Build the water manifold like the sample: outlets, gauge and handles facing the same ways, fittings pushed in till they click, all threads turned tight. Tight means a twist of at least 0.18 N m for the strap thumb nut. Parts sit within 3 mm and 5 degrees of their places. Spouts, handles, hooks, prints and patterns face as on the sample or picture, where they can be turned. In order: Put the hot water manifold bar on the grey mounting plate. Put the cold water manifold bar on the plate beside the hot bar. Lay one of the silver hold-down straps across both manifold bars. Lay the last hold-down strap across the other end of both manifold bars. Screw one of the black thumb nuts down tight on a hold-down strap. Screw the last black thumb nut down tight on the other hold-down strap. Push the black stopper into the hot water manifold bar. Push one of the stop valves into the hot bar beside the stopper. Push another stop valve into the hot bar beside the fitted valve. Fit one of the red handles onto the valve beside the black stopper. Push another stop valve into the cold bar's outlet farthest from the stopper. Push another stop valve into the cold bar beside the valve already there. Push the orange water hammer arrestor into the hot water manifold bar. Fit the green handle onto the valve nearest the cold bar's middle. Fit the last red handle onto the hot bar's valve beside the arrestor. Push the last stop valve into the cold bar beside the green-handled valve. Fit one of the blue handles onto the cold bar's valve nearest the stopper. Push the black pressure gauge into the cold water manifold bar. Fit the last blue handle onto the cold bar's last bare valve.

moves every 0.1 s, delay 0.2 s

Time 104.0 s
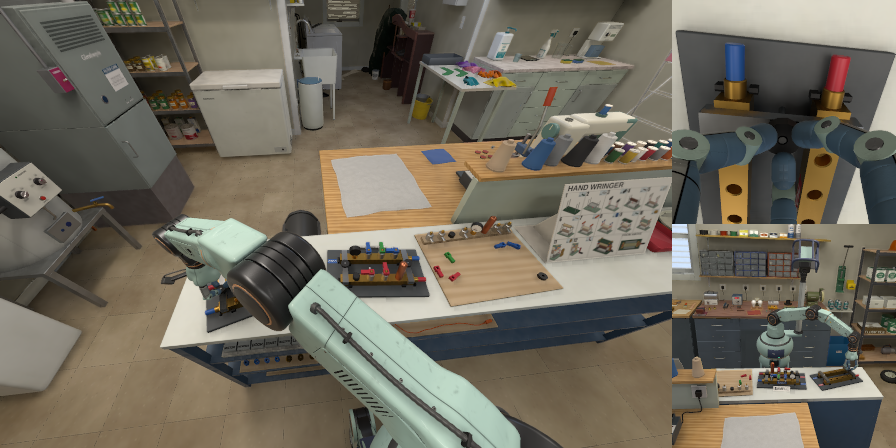C547 R410658334498600500505500600015t500486643i514507643m486508644e480568290 E494547

R500504499499528500500
R500504499499528500500
R499504499500528500500
R499504499500528500500
R499504499499526500500
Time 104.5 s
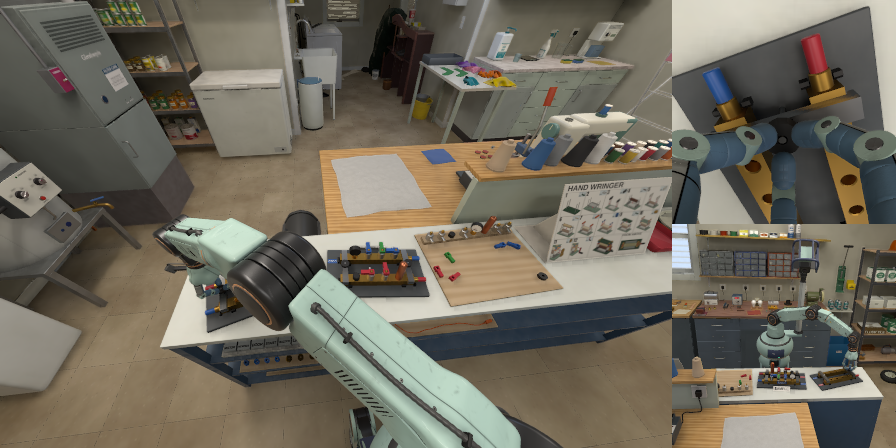C547 R410658334498600501549500587015t500486643i514507644m486508644e480568290 E494547

R499504499499516500500
R499504499500506500500
R499504499500502500500
hold
hold
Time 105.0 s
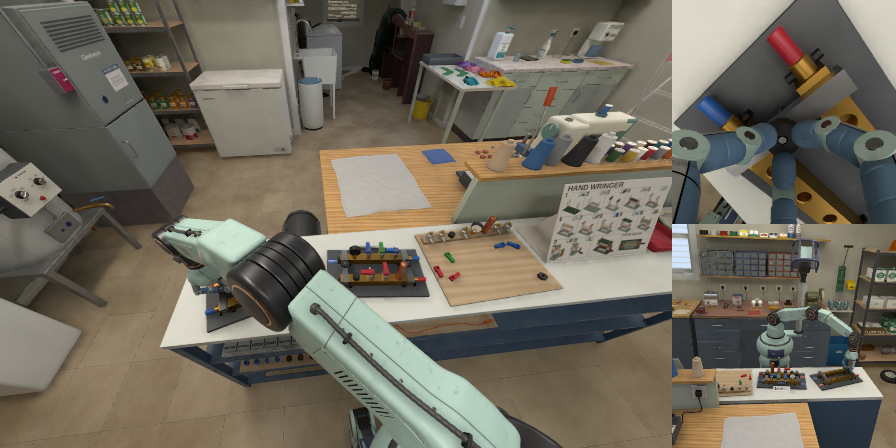C547 R410659334499600502576500565015t500486643i514507644m486508644e480568290 E494547

R499504499499506500500
R499504499500511500500
R499504499500513500500
R499504499499514500500
R499504499499514501500
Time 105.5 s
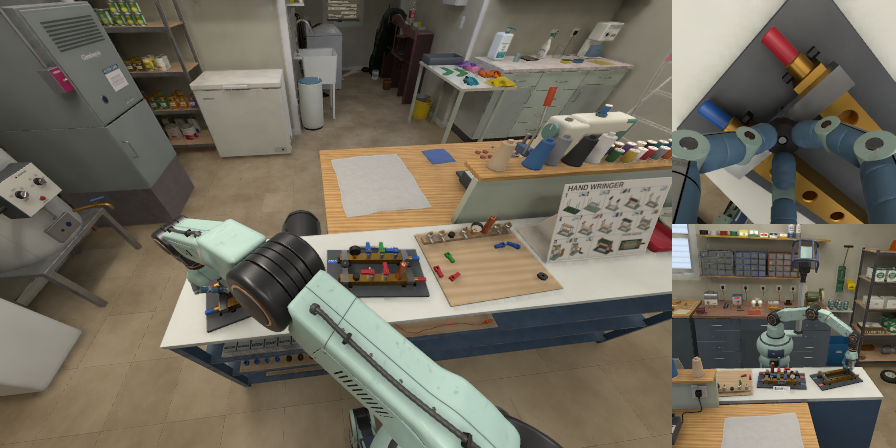C547 R410659334499600502581500558015t500486643i514507644m486508644e480568289 E494547

R499504499500514501500
R499504499500514500500
R499504499499514500500
R499504499499514500500
R499504499500514500500
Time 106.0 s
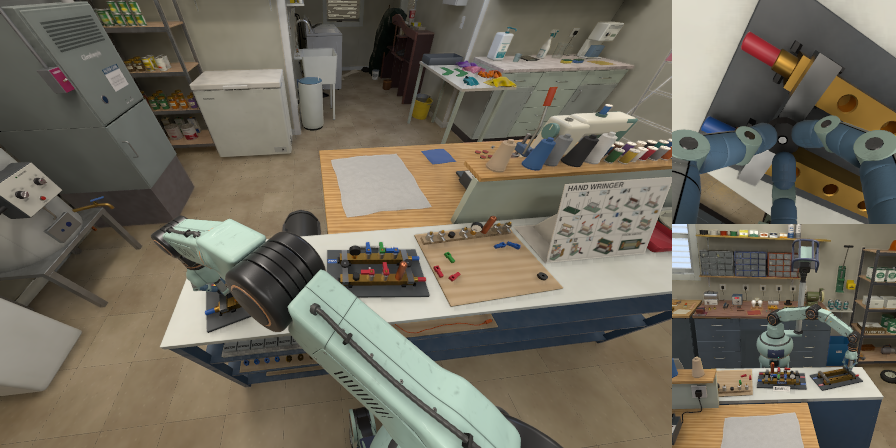C547 R410659334499600502593500536015t500486643i514507644m486508644e480568289 E494547

R499504499500514500500
R499504500500514501500
R499504500499514501500
R499504500499514500500
R498504500500514500500
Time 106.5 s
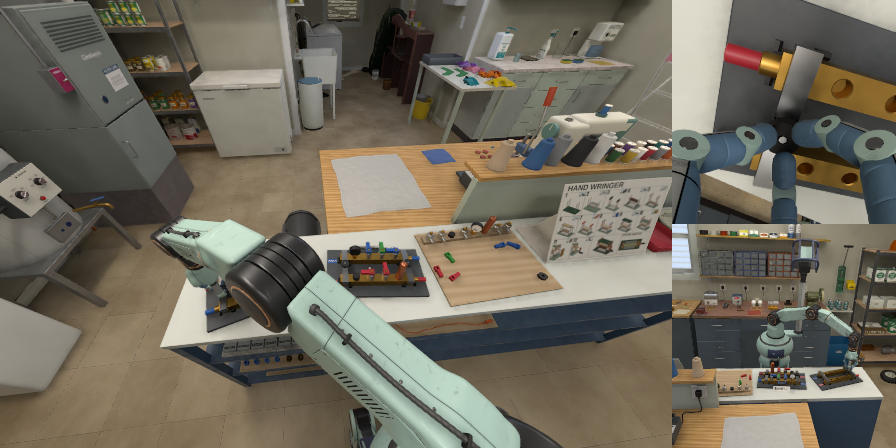C547 R410659334500600502599500512015t500486643i514507644m487508644e480568289 E494547

R499504500500514500500
R499504500500509501500
hold
hold
R498504501499502500500i467483473
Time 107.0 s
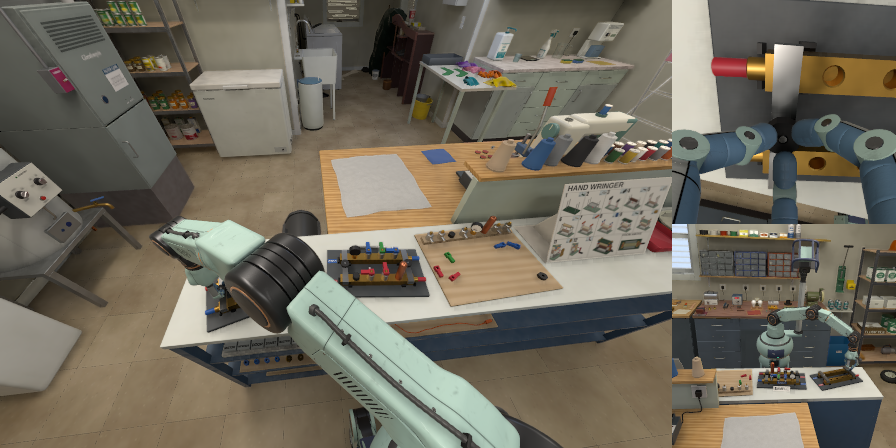C547 R410659334500600502600500491015t500485643i515507644m487508644e479568289 E494547

Rt500516491i475488483m523486483
Rt500501499i493498496m505496496
R499504500t500489503i507506502m491504502
Rt500486504i509507503m489505503
Rt500484505i511508504m487506504
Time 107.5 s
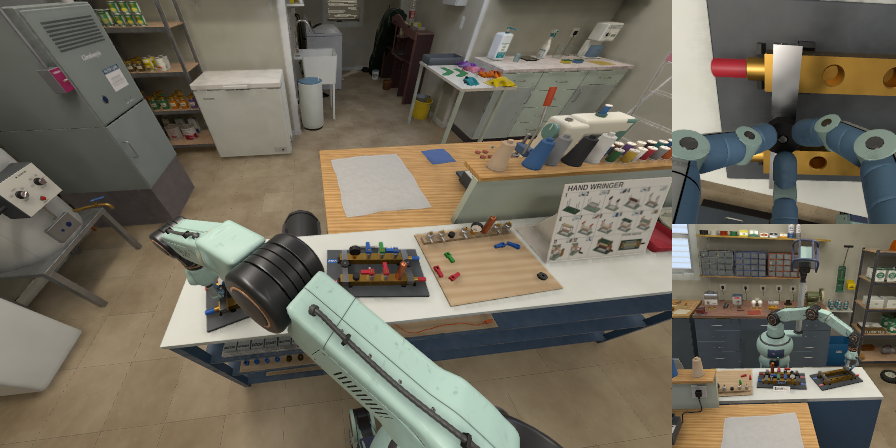C547 R410658334500600502600500490015t500486643i515507644m487509644e479568289 E494547

Rt500489504i508506503
Rt500498501i502502501m498501501
R500500500500497500500t500502500i499500500
R500500500500480500500t500503499
R500500500500461500500t500502499i499499499
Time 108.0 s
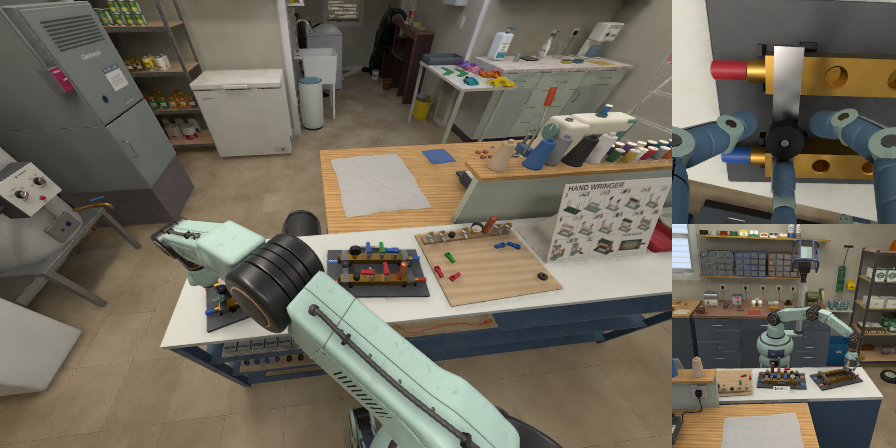C547 R410659334500600502599500489043t500470648i525515647m475514647e480568289 E494547

R500500500500453500500
R500500500500451500500
R500500500500451500500
R500500500500455500500
R500500500500472500500
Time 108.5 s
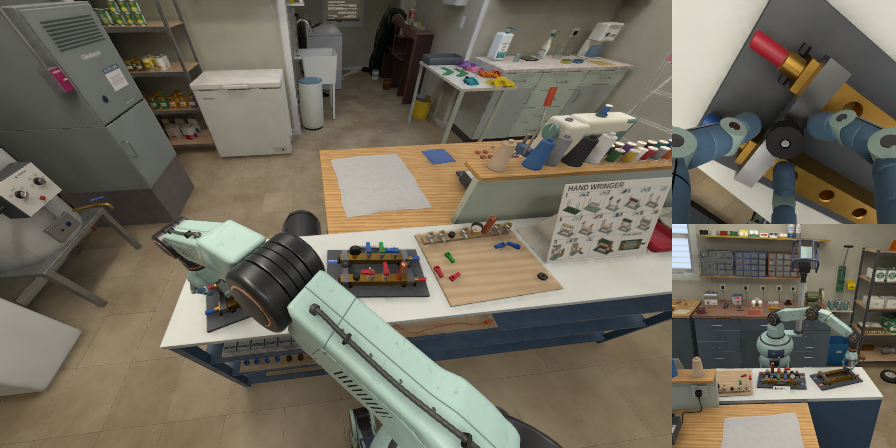C547 R410659333499600501584500554039t500473647i524514646m476514647e480568289 E494547

R500500500500490500500
hold
hold
Rt500506500i495497500m506497499
Rt500512500i490494500m511494499
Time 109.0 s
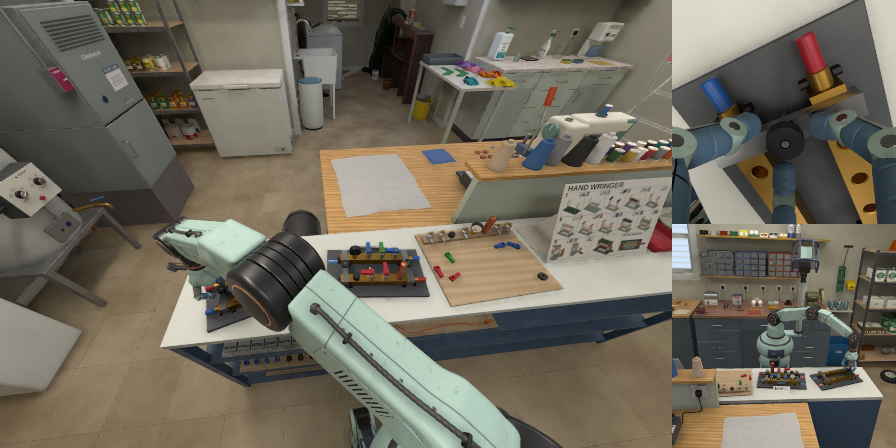C547 R410659333498600501554500584039t500473647i524514646m476514647e480568290 E494547

Ri490494500m510494500
Rt500508497i490494496m511494496
Rt500517490i478487485m523487485
Rt500524485i470483477m531482476
Rt500523486
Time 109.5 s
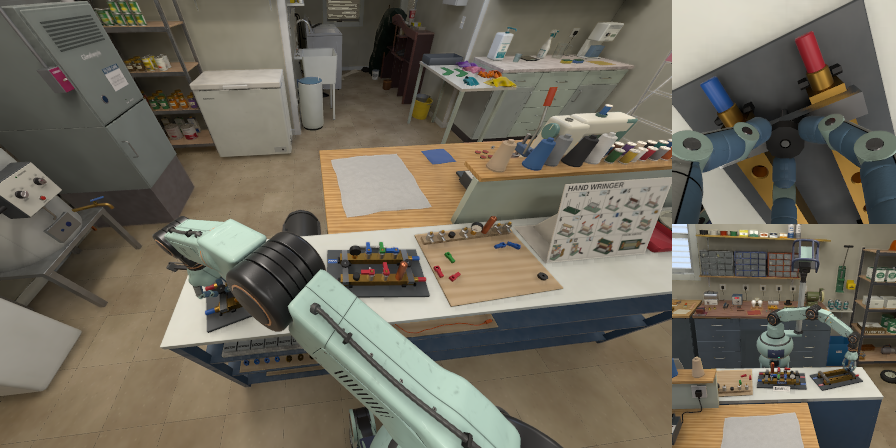C547 R410659333499600501554500584023t500481647i518510647m483510647e480568290 E494547

Rt500527483i466481473m534480472
Rt500529481i464480470m536479469
Ri464480469m536479468
R500499500500501500500t500529481
R500499500500506500500i464479468m536478467
R500499500500511500500
R500499500500514500500
R500499500500514500500i462482468m535477468
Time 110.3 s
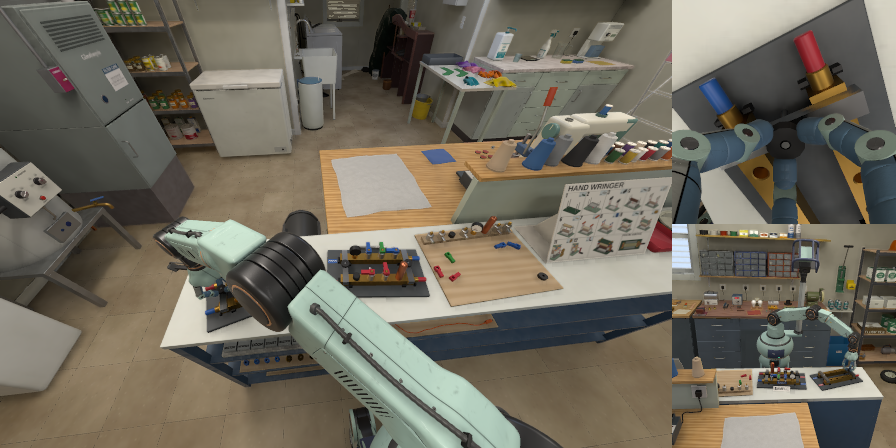C547 R410660333499600501557500582021t500483645i517509646m485510646e480568290 E494547

R499499501500514500500
R499499501500514500500i460484468m532474469
R499498501500515500500
R499498501500514500500i458487468m530472470
R500499501501509500500
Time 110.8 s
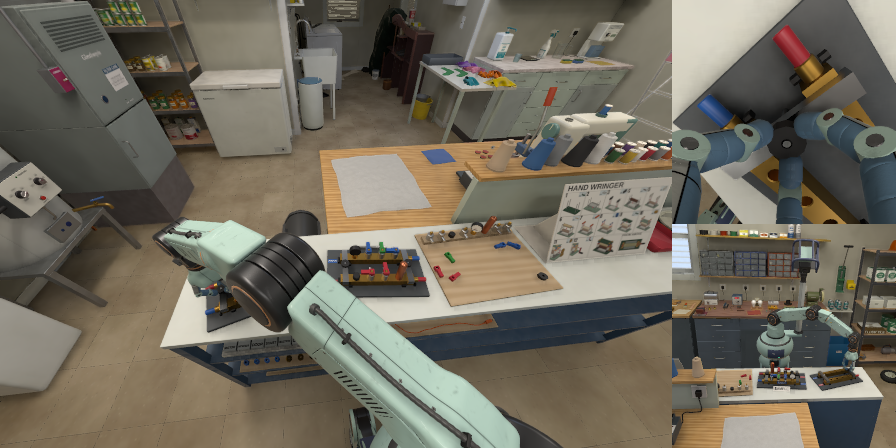C547 R410660333499600501574500567021t500483645i519506646m488513645e480568290 E494547

Ri458489468m529469469
hold
Rt501529481i458491469m528467469
Rt500523487i465489476m526474476
Rt500508497i487497495m509491495
Rt500499500i501500500m499500500
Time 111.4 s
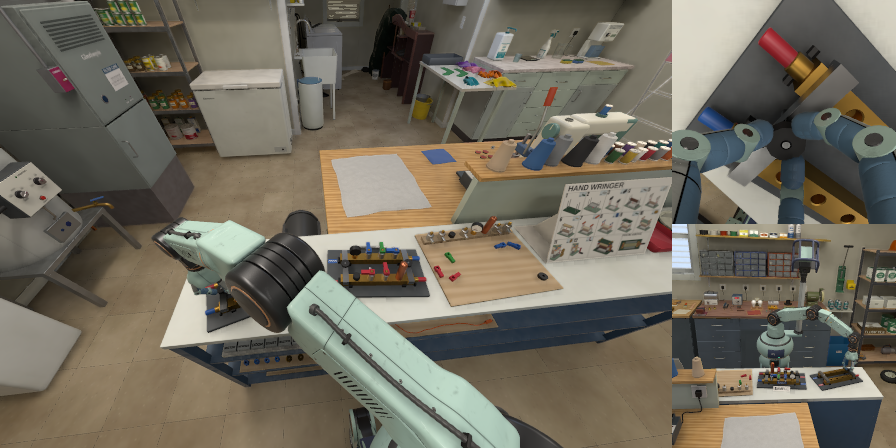C547 R410660333499600502584500555021t500483645i519504645m488515645e480568289 E494547

Rt500497500i502502500m497501500
R500499501t500496500i504503500m496502500
Rt500494500i504507500m492500500
Rt500494500i502507501m492499501
Ri500506501m494498501
R500501499500496500500m497498501
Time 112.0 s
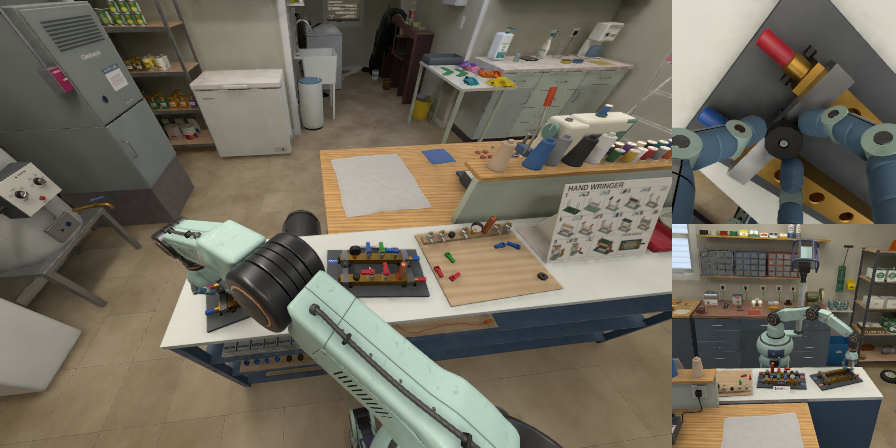C547 R410659334499600502584500554033t500476646i524508646m482516646e480568289 E494547

R500500500500475500500
R500500500499457500500t500500501i500501500m499499500
R500500500499467500500
hold
hold
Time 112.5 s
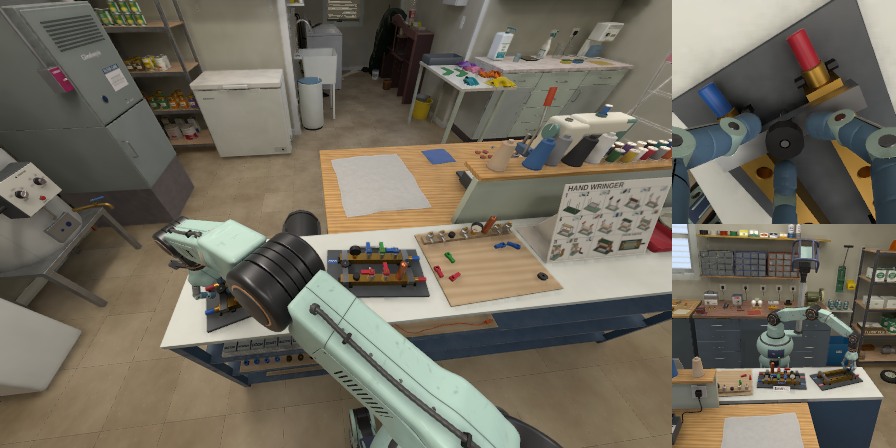C547 R410660334499600501556500583038t500473647i523513647m477514647e480568290 E494547

hold
Rt500512500i490494500m510494500
Rt500509497i490494496m510494496
Rt500504500i497498500m503498500
Rt500505498i495498498m505497498
Rt500518492i479489489m520488489
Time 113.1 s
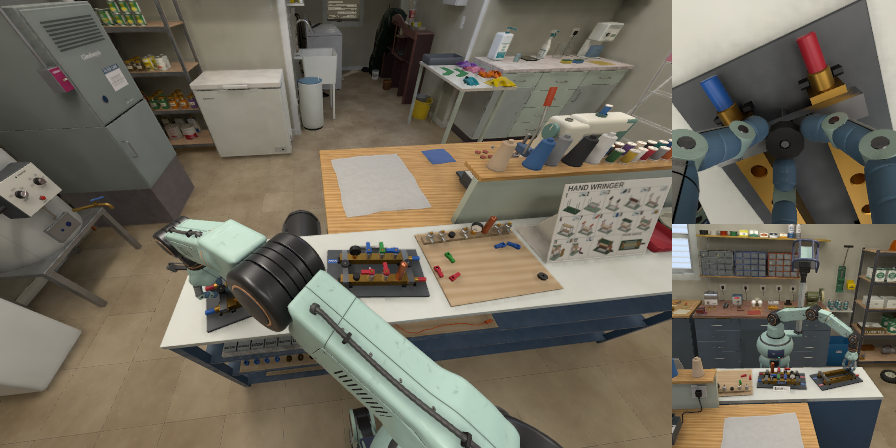C547 R410659334499600500553500585028t500479647i520511647m481511647e480568290 E494547

Rt500529483i466481475m534480475
Rt500533479i462478467m538478467
Rt500532479
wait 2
Rt500531480
hold
R500499501501503500500
R500499501501508500500
R500499500500512500500
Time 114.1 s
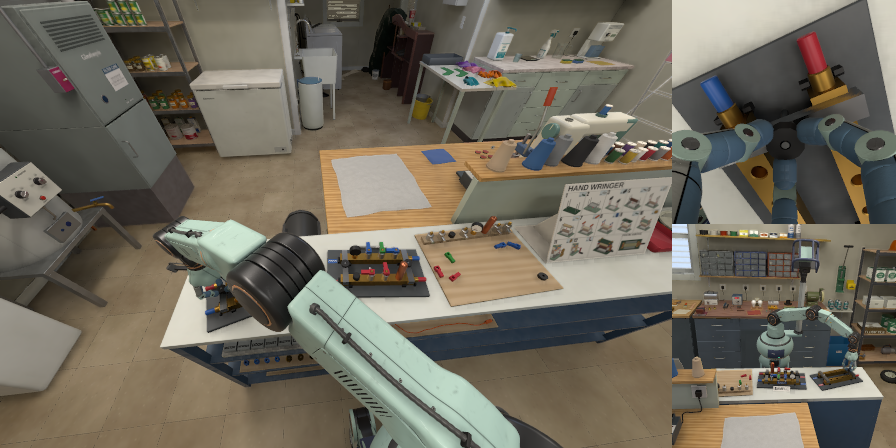C547 R410660333499600501553500585021t500483646i516509646m484510646e480568290 E494547

R500499501500514500500
R500499501500514500500i461481468m535476469
R499499501500515501500
R499499501500512501500i460484469m532474470
hold
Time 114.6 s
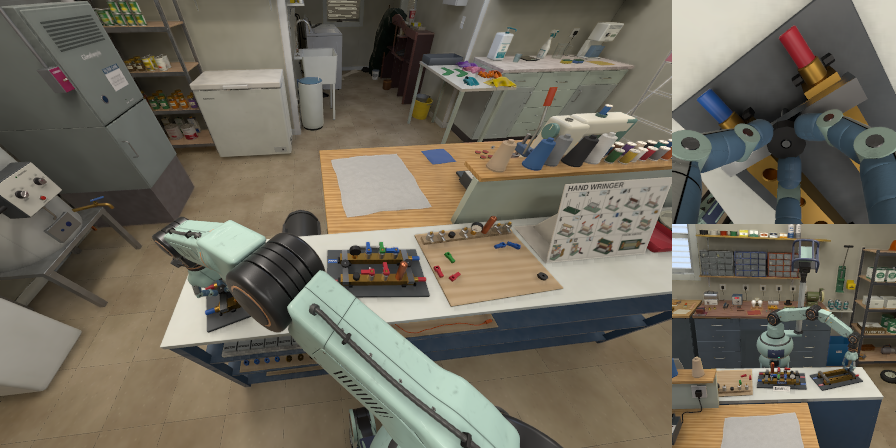C547 R410660333499600501571500571021t500483646i519506646m487513645e480568290 E494547

Rt500530480i459487469m529472471
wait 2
Rt500516492i477491488m517486488
Rt500500501i500499500m501500500
Rt500498500i501501500m498501500
Rt500496500i503502500m497501500
Rt500494499i504505500m493501500
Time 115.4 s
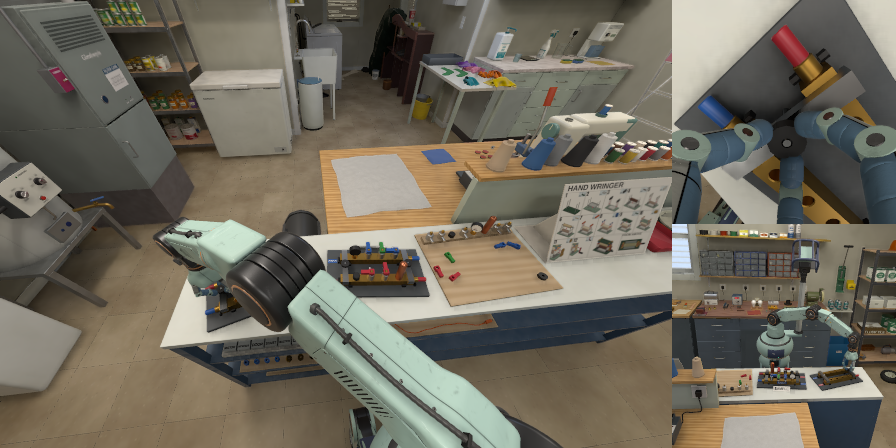C547 R410660333499600501576500566023t500482646i521505646m488514645e480568290 E494547

Rt500493500i503506500m492500500
Ri501505500m492499500
Ri500503500m496498500
hold
Ri500501500
